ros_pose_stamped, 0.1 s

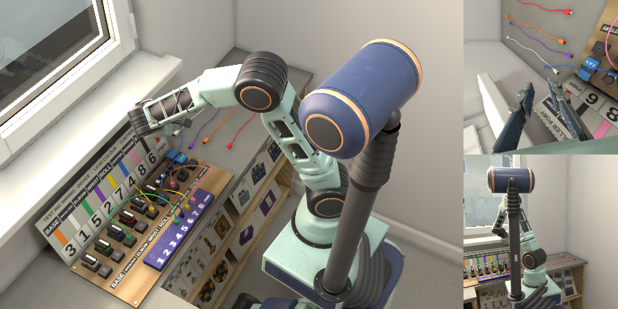R 556 -19 175, 36 -64 -67, -52 46 -72, 30. Base. Camera -216 727 1187, 40 -54 -74, -81 -59 0
pose: {position: {x: 0.5560, y: -0.0188, z: 0.1751}, orientation: {x: -0.333, y: 0.852, z: -0.400, w: 0.056}}
gripper: {position: 0.0300}
base: {forward: 0.0000, left: 0.0000, turn_left: 0.000}

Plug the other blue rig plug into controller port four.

pose: {position: {x: 0.5713, y: -0.0448, z: 0.1681}, orientation: {x: -0.476, y: 0.772, z: -0.420, w: 0.013}}
base: {forward: 0.0000, left: -0.0001, turn_left: 0.000}
